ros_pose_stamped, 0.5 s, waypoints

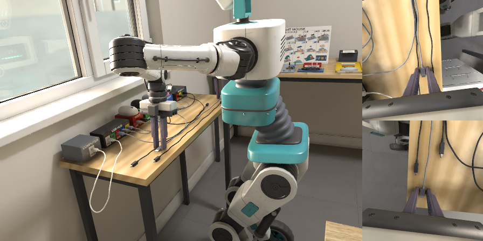R 272 -401 14, -1 -12 -99, 99 -10 0, 25. L 330 232 16, 1 12 -99, -100 6 0, 21. Base. Camera -148 1071 471, 39 -85 -36, -92 -38 -9
right_pose: {position: {x: 0.2721, y: -0.4005, z: 0.0142}, orientation: {x: 0.741, y: 0.668, z: -0.045, w: 0.041}}
right_gripper: {position: 0.0248}
left_pose: {position: {x: 0.3305, y: 0.2323, z: 0.0161}, orientation: {x: -0.683, y: 0.727, z: 0.041, w: 0.047}}
left_gripper: {position: 0.0207}
base: {forward: 0.0000, left: 0.0000, turn_left: 0.000}

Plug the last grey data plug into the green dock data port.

right_pose: {position: {x: 0.2723, y: -0.4001, z: 0.0234}, orientation: {x: 0.741, y: 0.668, z: -0.045, w: 0.041}}
right_gripper: {position: 0.0000}
left_pose: {position: {x: 0.3302, y: 0.2318, z: 0.0207}, orientation: {x: -0.684, y: 0.727, z: 0.042, w: 0.045}}
left_gripper: {position: 0.0003}
base: {forward: 0.0004, left: -0.0001, turn_left: -0.001}
